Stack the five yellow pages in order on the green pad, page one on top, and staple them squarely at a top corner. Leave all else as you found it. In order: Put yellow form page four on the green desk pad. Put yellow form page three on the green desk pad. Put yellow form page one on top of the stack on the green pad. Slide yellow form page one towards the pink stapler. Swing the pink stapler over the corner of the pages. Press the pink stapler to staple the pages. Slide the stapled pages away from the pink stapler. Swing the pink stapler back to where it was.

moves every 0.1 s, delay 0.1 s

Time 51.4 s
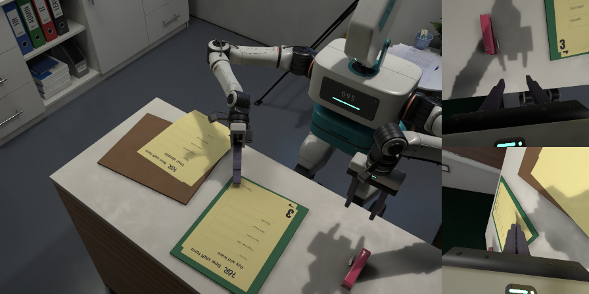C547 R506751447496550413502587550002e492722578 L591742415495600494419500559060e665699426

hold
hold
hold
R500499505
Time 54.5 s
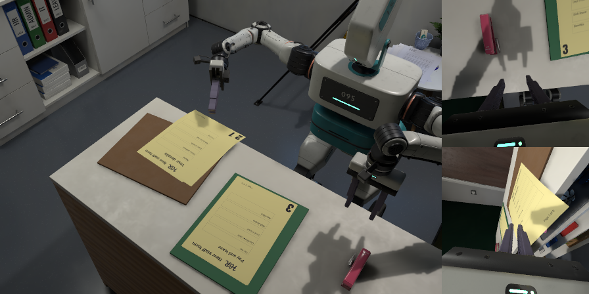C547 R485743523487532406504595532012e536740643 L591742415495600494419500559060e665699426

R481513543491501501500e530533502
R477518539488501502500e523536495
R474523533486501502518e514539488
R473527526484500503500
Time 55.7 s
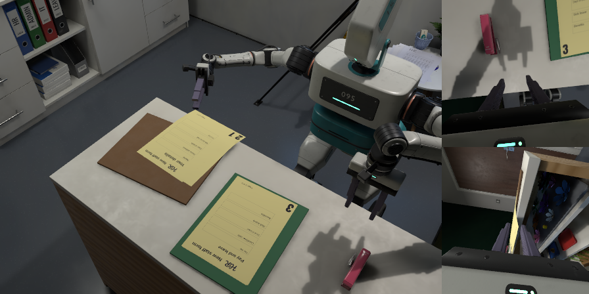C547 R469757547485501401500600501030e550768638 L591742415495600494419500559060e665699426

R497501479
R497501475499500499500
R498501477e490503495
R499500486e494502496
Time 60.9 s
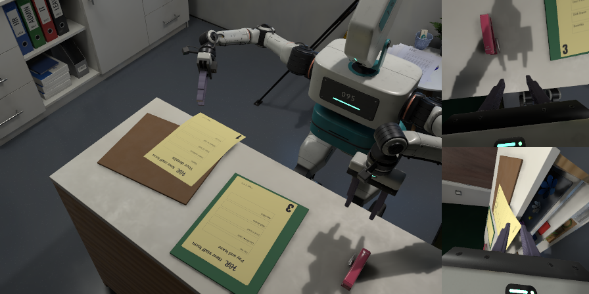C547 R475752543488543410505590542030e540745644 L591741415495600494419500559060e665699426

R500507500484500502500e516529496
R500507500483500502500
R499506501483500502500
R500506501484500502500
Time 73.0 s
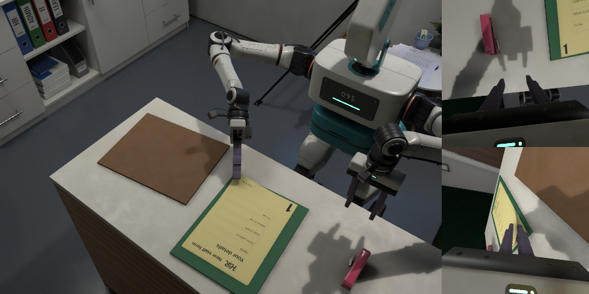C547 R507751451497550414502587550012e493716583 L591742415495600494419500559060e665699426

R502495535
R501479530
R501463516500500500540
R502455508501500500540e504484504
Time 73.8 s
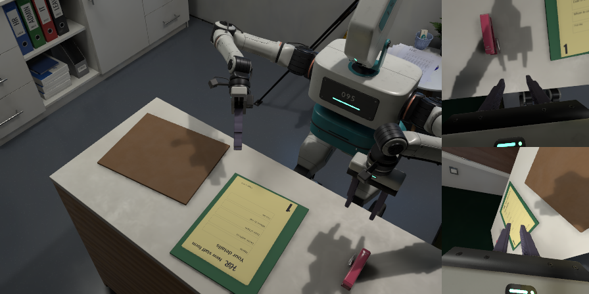C547 R507730465496550414502586550037e496712595 L591742415495600494419500559060e665699426

R500501499500500500538
hold
hold
hold
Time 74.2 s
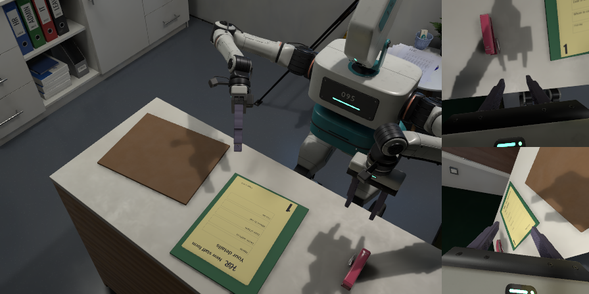C547 R507730464496550414502586550090e496712595 L591742415495600494419500559060e665699426

B501500499
B507500489
B517500474
R498501501 L498501500 B525499463
B524499465
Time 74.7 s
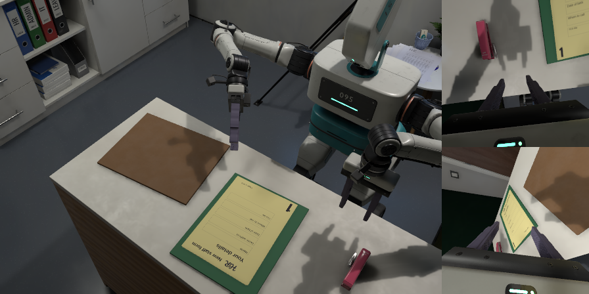C547 R502730466493550414504586550090e496712597 L584741413495600494421500562060e658699422

B514500479
hold
R502498499 L502499500
hold
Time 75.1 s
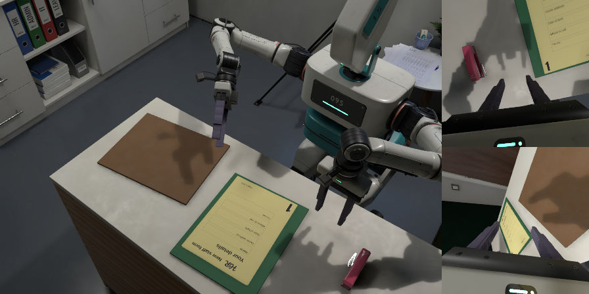C547 R492730470487550415508586550090e495712601 L570742411495600495426500567060e644699414

hold
hold
R504500490502496506500
R507501480505491512500
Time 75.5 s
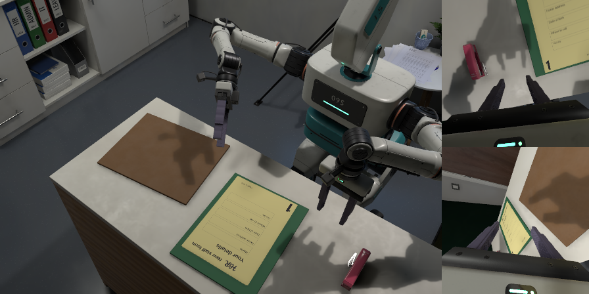C547 R493730470487550415507586550090e495712601 L571742411495600495426500567060e645699415

R508501477506490513500
R509501478505490513500
R509500478505490514500
R508500478505491514500
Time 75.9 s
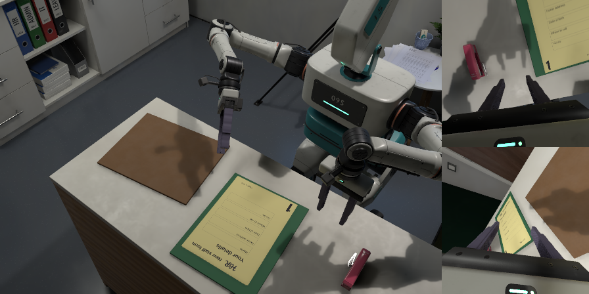C547 R496730460490555417484581556090e493707589 L571742411495600495426500567060e645699415

R508500478505491514500
R508500478505490514500e502486474
R508501478505490513500
R508501478505490513500
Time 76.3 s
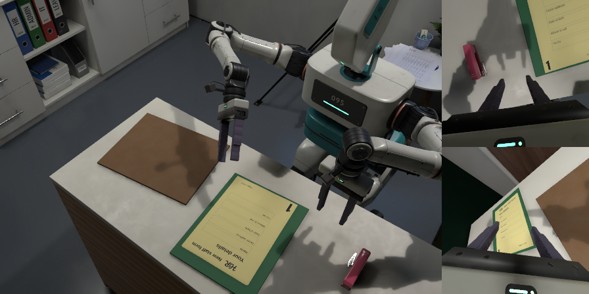C547 R500731450489560420458570558090e493702577 L571742411495600495426500567060e645699415

R507501478505490513500
R507500478504491514500
R508500478504491514500
R508500478505490513500
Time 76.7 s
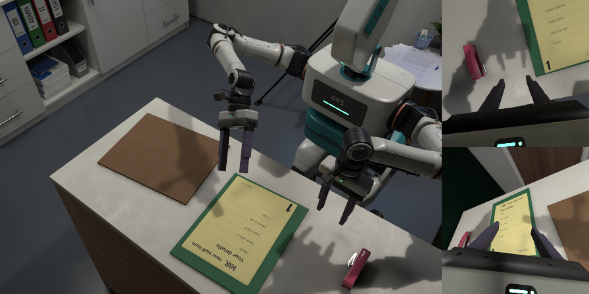C547 R503731440488564424436554555090e495698565 L571742411495600495426500567060e645699415

R508500478505490513500
R507501478505491514500
R507500477505491514500
R507500478505490513500
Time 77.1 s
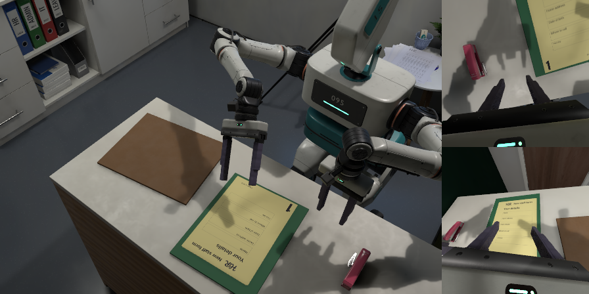C547 R507731430486567427419535548090e498695552 L571742411495600495426500567060e645699415

R508500478505490513500
R507500478505490514500
R507500478505490514500
R506500479504491512500
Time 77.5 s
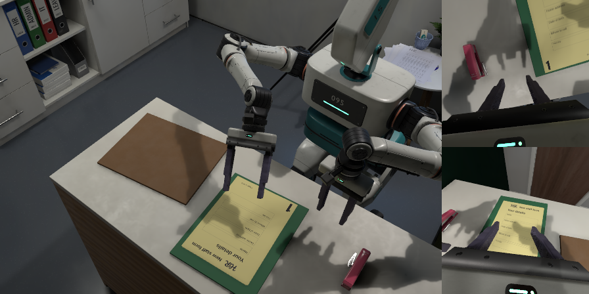C547 R510731420483570431407512536090e504693540 L571742411495600495426500567060e645699415

R504500488502495508500
hold
R500499500
hold
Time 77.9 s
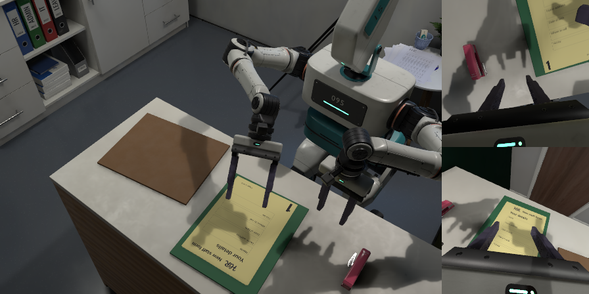C547 R512731415480571432404499528090e509692533 L571742411495600495426500567060e645699415

hold
L501500497
L504500488501499498500e500496502
L508499477503498496500e500491504
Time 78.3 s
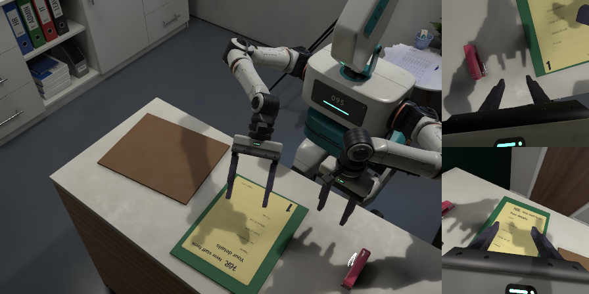C547 R512731415480570432404500528090e509692533 L571742410495600495426500567060e645699415

L513496468503498496500e501488505
L518493461502497497500e503486506
L522490458502496499500e504486506
L523488459501495500500e504486507
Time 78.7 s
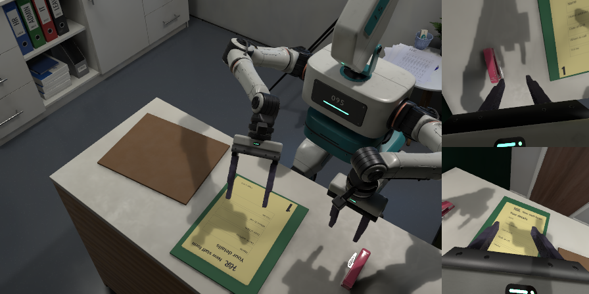C547 R512731415480570432404500528090e509692533 L578739395501600500423501564060e646694417

L522488465500496500500e503488506
L517490475499497500500e502492505
L510494487e502495503
hold
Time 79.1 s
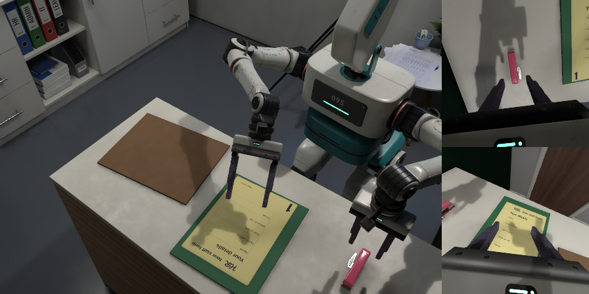C547 R512731415480571432404500528090e509692533 L586735381500600501419500559060e647689419

hold
hold
hold
R500520500 L500522500
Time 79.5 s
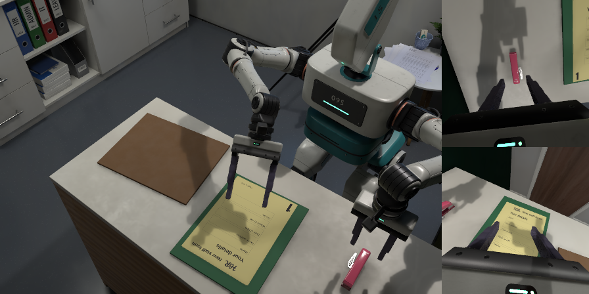C547 R512731415480570432404500528090e508692533 L587734381500600500419500559060e647689420

R500539501e493511501 L501542501500501500500
R499548500e493513500 L501542500
R500543501 L500530501500501501460
R500531501 L500516501500500501460
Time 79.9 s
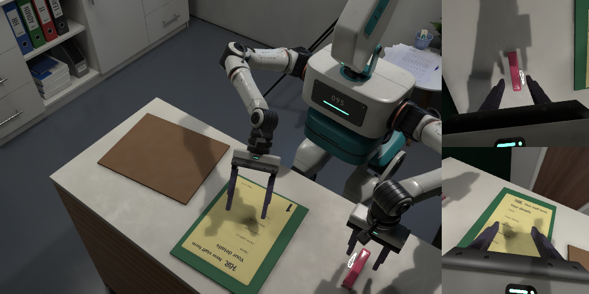C547 R512747415480570432404500528090e506696533 L587749381500600500420500560060e651694417

R500516500 L500505500500500500460
R501506501
R500502501501500499500
R500502500 L500500500500500500460
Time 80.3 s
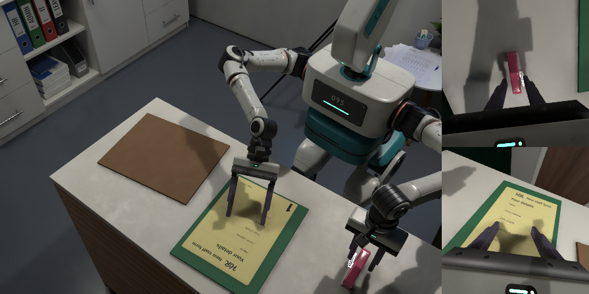C547 R512754415480570432404500528090e505700533 L587752381500600500420500560035e653696416

L500500500500500500475
hold
hold
hold
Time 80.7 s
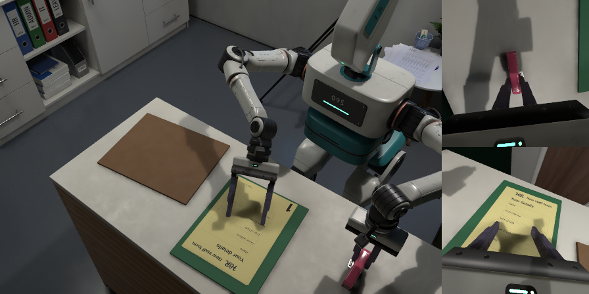C547 R512754415480571432404500528090e505700533 L587752381500600500420500560024e653696416

hold
L493488502500495500500
L485478505500489500500
L479483507500485500500
L476494507500483500500
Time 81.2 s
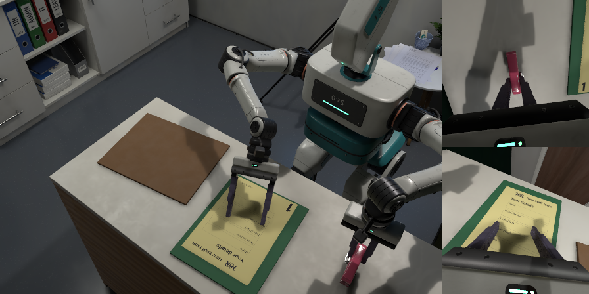C547 R512754415480571432404500528090e505700533 L583746383500600500414500551024e649693417

L475500507500482500500
L474500508500482500500
L474500508500482500500e477495507
L474500508500482500500e477495509
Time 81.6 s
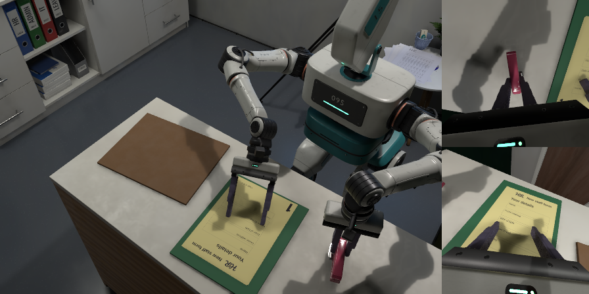C547 R512754415480571432404500528090e505700533 L571746387500600501403500525024e639692419

L474499508499482501500
L475500507499483501500
L475500507500483500500
L475502507500483500500
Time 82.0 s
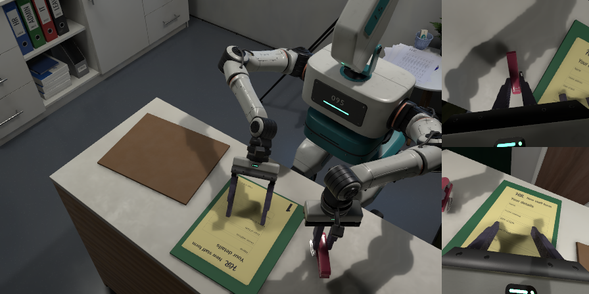C547 R512754415480571432404500528090e505700533 L560746390500600500400500498024e628690423

L480510506500486500500
L488517504500491501500
L494515502500496501500
L498508500500499500514
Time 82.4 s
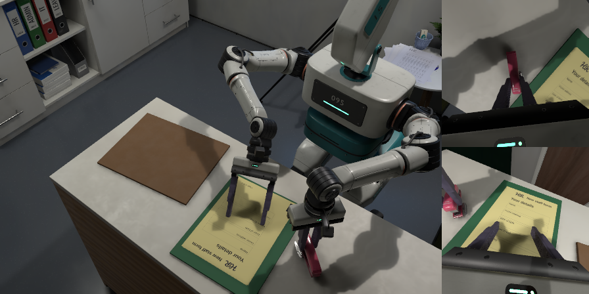C547 R512754415480571432404500528090e505700533 L553751392500600500402500479024e620693425

hold
hold
hold
hold
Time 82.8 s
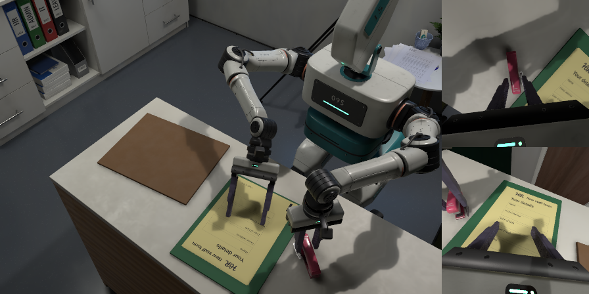C547 R512754415480571432404500528090e505700533 L552752392500600500402500479038e620694424

hold
R504502505500493500500 L498487511
R507502510500485500500 L496475521500501500462
R508502513501483499500 L497481517
R508502512501483499500 L500495505500500500500
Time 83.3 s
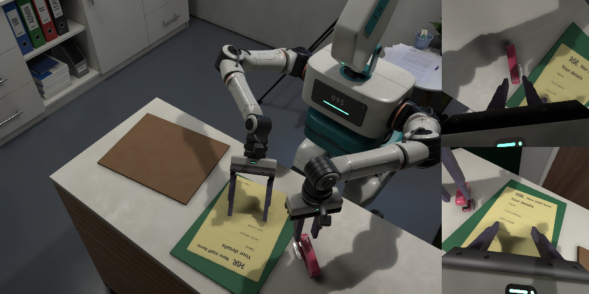C547 R514754418490570430401500514090e502701537 L551745398500600500402500480036e620691426

R509502512501483500500
R509502513500483500500
R509502512500483500500
R509502512501482499500
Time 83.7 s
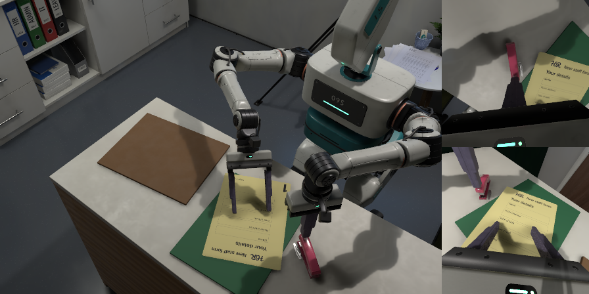C547 R517754423507570429401500489090e497707543 L552745399500600500402500480000e620690426

R508502512501482499500
R508502512500483500500
R509502512500483500500
R508502511501484500500
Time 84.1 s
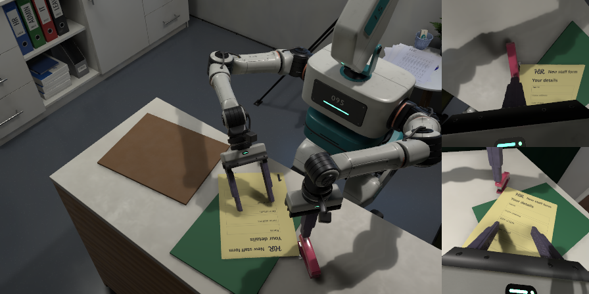C547 R521754428526570433407500464090e494713547 L552745398500600500402500480000e620690426

R505501507501490500500
hold
hold
hold
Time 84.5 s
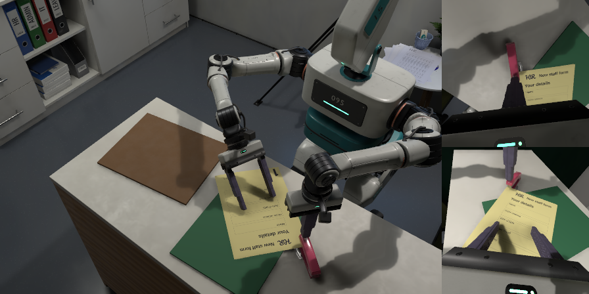C547 R523754431533570437412500453090e493717547 L552745398500600500402500480000e620690426

R500496500 L499506500
R500491500 L499513500
R500492500 L500515499
L500514499
